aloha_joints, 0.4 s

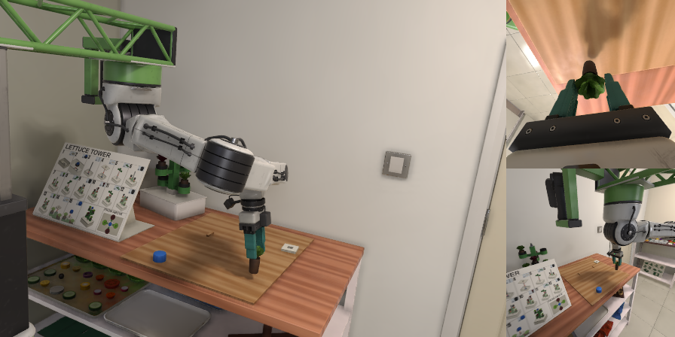R joints 115 87 -106 124 -112 81 -78, 514 -305 101, 0 -17 -99, 100 0 0, 47. Torso joints 497. Base. Camera -458 -707 570, 89 40 -21, 43 -90 10
[2.012, 1.511, -1.852, 2.159, -1.950, 1.406, -1.361, 0.50, 0.497, 0.000, 0.000, 0.000]

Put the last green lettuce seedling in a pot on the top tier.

[1.883, 1.585, -1.691, 2.249, -1.794, 1.532, -1.190, 0.49, 0.500, 0.000, 0.000, 0.000]
